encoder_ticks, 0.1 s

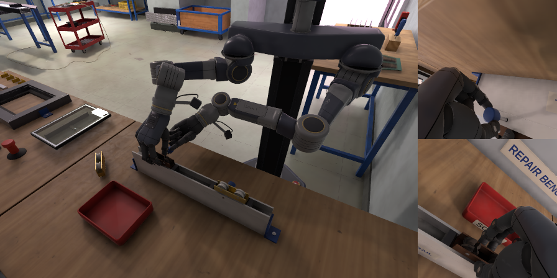R joints 63 91 -70 95 67 -82 41, 543 -331 107, 0 0 -100, 98 -21 0, 18, tips 15 30 124, 24 62 126, 6 63 125, -10 40 64, -21 39 58. L joints -29 77 -83 69 14 -60 -57, 475 -330 81, 97 -24 4, 14 69 71, 7, tips 15 -32 124, 15 -63 125, 7 -45 63, -10 -43 56, -22 -42 51. Torso joints 417. Base. Camera 934 -25 575, -71 -27 -65, -33 94 -2
2769,3078,1255,3131,2810,1110,2518,18,15,30,124,24,62,126,6,63,125,-10,40,64,-21,39,58,1714,2929,1108,2837,2209,1362,1402,7,15,-32,124,15,-63,125,7,-45,63,-10,-43,56,-22,-42,51,417,0,0,2048

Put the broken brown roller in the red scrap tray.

2769,3078,1255,3131,2810,1110,2518,2,17,46,119,23,50,122,6,55,122,-10,40,61,-20,39,55,1714,2929,1108,2837,2209,1362,1402,0,17,-49,118,18,-45,119,7,-44,64,-10,-42,56,-21,-42,51,417,0,0,2048
